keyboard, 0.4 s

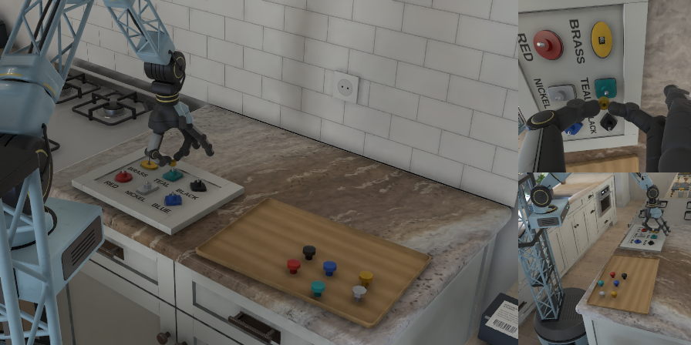R -213 926 1788, 4 100 3, 73 -5 69, 11, tips 0 -19 158, 30 106 171, 0 15 160, -30 106 170. Camera 1913, 1 47 88, 100 -2 0

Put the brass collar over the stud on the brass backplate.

> a60 f6 w54 x11
